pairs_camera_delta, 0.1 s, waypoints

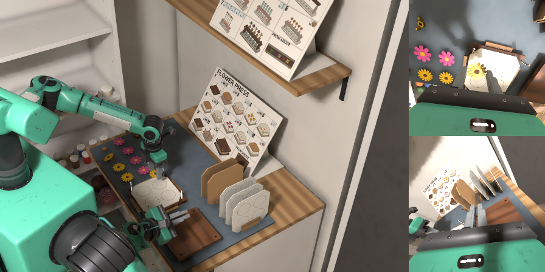R -64 256 1606, 74 -21 64, 47 85 -26, 6. L -181 133 1839, -1 77 64, 58 52 -62, 46. Base. Camera 1366, 0 -77 -64

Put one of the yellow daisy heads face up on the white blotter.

R: position x=+50 y=+13 z=-15 rotation rx=-9.0 ry=+3.9 rz=-5.1 grip=+2 | L: position x=+15 y=+29 z=+5 rotation rx=+0.3 ry=+0.4 rz=-0.4 grip=-4 | base forward=+0 left=+0 turn_left=+0.0
